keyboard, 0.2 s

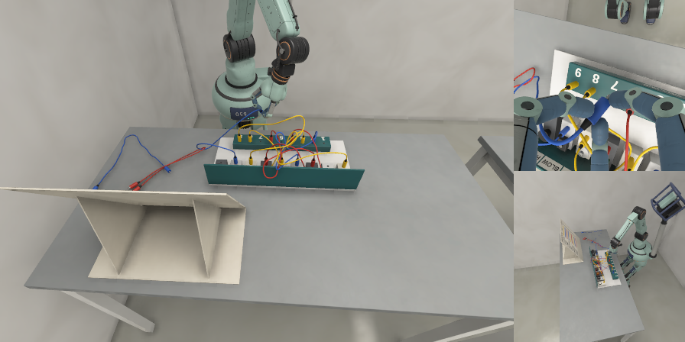R 11 531 774, -36 93 11, 87 37 -34, 17, tips 0 -15 132, 18 10 143, -12 7 132. Base. Camera 688, -2 74 67, 100 2 0

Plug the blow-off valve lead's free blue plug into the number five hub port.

> d31 f9 s17 k11 q2 j2 x15 index -2 0 0
